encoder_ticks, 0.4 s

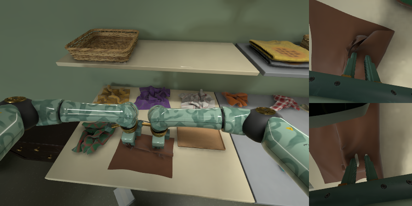R joints 75 9 -99 89 97 -93 22, 400 15 853, 0 0 -100, 100 1 0, 20. L joints 75 35 -99 106 93 -89 12, 405 137 854, 0 0 -100, 100 0 0, 20. Torso joints 368. Base. Head 6 46. Camera 136 8 1406, 69 7 -72, 10 -100 0
2899,2145,917,3062,3153,986,2296,20,2899,2447,921,3253,3108,1034,2180,20,368,0,0,2048,2112,2569

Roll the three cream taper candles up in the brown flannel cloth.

2899,2145,917,3061,3153,986,2295,20,2894,2446,920,3250,3103,1037,2179,20,368,0,0,2048,2112,2570
